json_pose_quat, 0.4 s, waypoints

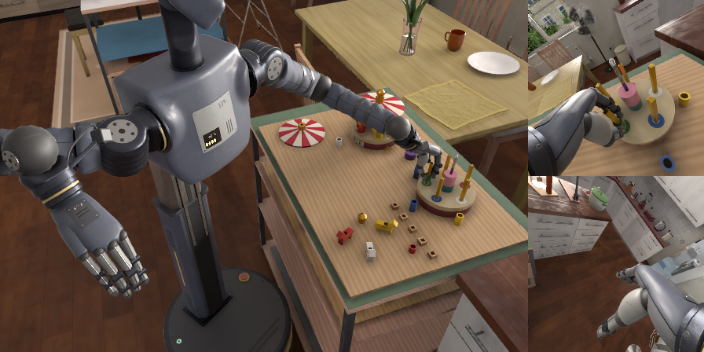R 304 -408 1329, 0 0 -100, 100 0 0, 96, tips 15 -12 123, 21 106 124, 4 106 125, -13 107 122, -28 104 102. L 491 528 950, 20 -6 -98, -45 -89 -4, 13, tips 15 -31 124, 23 -58 125, 6 -60 125, -10 -43 56, -22 -41 51. Base. Camera 796 -569 1903, -51 54 -67, 76 65 -5
{"right": {"position": [0.304, -0.408, 1.329], "rotation": [0.000, 0.707, 0.707, 0.000], "gripper": 0.096, "thumb": [0.015, -0.012, 0.123], "index": [0.021, 0.106, 0.124], "middle": [0.004, 0.106, 0.125], "ring": [-0.013, 0.107, 0.122], "little": [-0.028, 0.104, 0.102]}, "left": {"position": [0.491, 0.528, 0.950], "rotation": [0.004, 0.967, -0.231, 0.105], "gripper": 0.013, "thumb": [0.015, -0.031, 0.124], "index": [0.023, -0.058, 0.125], "middle": [0.006, -0.060, 0.125], "ring": [-0.010, -0.043, 0.056], "little": [-0.022, -0.041, 0.051]}, "base": [0.000, 0.000, 0.000]}

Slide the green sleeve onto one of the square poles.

{"left": {"position": [0.492, 0.528, 0.934], "rotation": [0.005, 0.967, -0.231, 0.105], "gripper": 0.000, "thumb": [0.016, -0.041, 0.120], "index": [0.023, -0.053, 0.123], "middle": [0.006, -0.054, 0.123], "ring": [-0.011, -0.042, 0.056], "little": [-0.021, -0.041, 0.051]}}
